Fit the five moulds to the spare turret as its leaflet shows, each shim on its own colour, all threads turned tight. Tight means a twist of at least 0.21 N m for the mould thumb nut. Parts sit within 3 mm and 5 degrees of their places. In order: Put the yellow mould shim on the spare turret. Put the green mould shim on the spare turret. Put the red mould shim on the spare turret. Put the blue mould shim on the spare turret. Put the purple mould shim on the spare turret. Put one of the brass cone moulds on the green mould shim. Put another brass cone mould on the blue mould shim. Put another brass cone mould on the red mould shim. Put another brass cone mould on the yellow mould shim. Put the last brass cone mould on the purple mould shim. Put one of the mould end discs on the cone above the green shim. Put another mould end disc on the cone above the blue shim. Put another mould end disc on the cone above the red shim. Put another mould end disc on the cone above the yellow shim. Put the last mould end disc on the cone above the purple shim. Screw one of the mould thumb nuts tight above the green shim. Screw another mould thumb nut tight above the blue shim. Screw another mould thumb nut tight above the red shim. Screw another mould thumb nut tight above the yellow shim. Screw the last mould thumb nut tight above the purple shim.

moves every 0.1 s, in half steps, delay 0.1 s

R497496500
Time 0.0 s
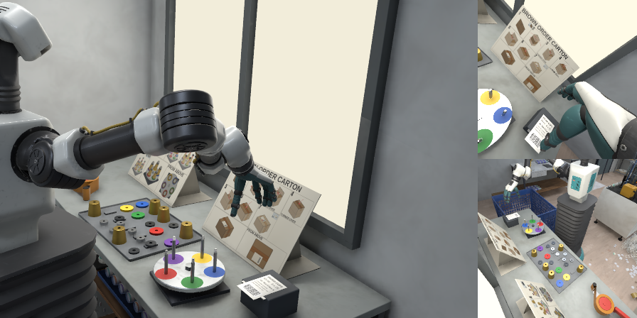C518 R516632562500600500563500577096t515488623i521606624m504606625r487607622l472604602e481552470

hold
Ri501500500r500489501l500498501
Ri502500500m501500500r500458494l502476507
R497498503i502500500m502500500r502437467l506446496
Rm502500500r503451448l507440468
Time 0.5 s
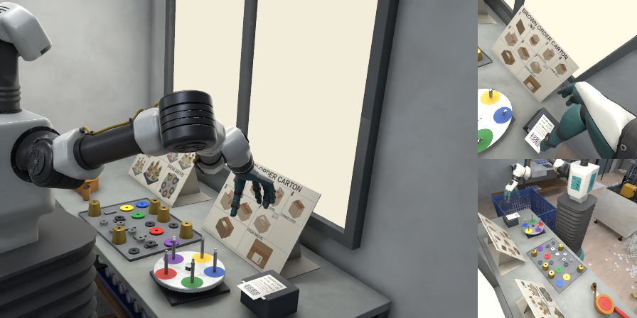C518 R516632562500600500563500577096t515488623i523605624m505606625r487575619l473588608e481553470

Rl505463455
Rl501490466
Rl500500486
Rr500500498l500502495
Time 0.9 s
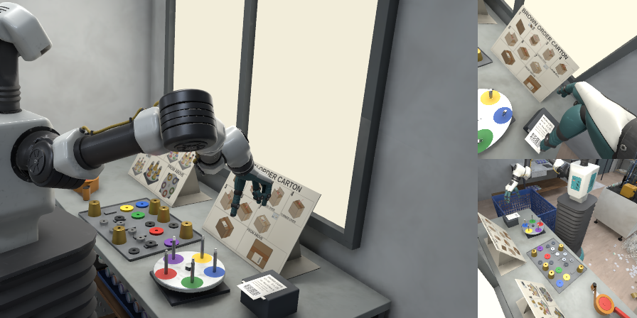C518 R516632562500600500563500577096t515488623i523606624m506606625r490540571l479538564e481552470

R497492500r500501496l500501497
R497478500e500486494
R497460500r500500498e498466496
R497442500r500500499e496448499
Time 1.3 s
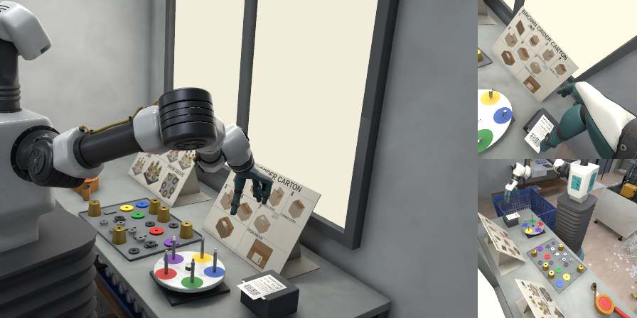C518 R516629562500600500563500577096t515488623i523606624m506606625r490540567l478539560e481551470

R496442502e496448499
R496452502e497456500
R499464501e503464500
R499464501e503464500
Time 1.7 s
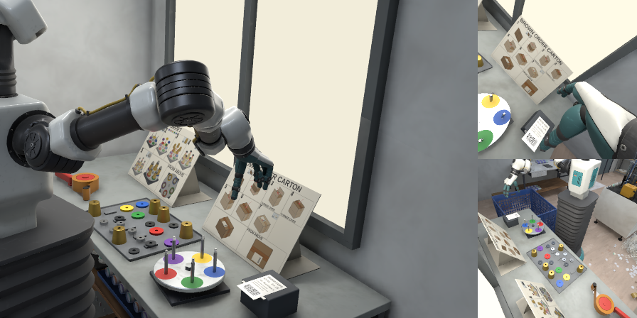C518 R516619562500600500563500577096t515488623i523606624m506606625r490540566l478539560e480539471

R499460501e503460500
R496460502e503458500
R497464503e506462500
R499478501e506478500
